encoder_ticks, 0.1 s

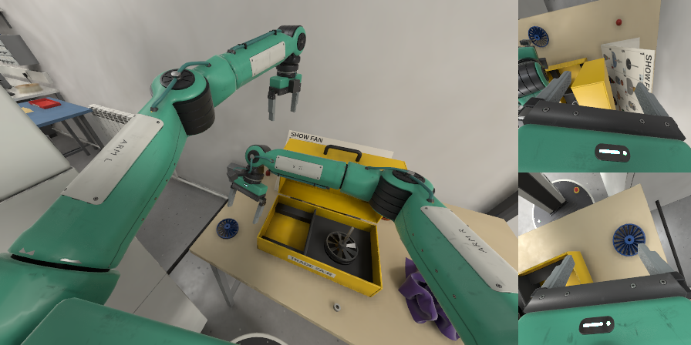R joints 83 2 -91 76 -70 83 -82, 503 150 132, -42 20 -88, 44 90 0, 110. L joints 109 0 -98 31 106 -102 -94, 772 55 393, 0 0 -100, 82 -58 0, 110. Torso joints 629. Base. Camera 141 17 630, 75 15 -64, 20 -98 0
2988,2069,1018,2915,1257,2992,1118,110,3291,2043,935,2397,3259,884,982,110,629,0,0,2048

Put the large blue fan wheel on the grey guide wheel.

2963,1970,1002,2787,1244,3025,1000,110,3291,2042,936,2397,3259,884,983,110,629,0,0,2048
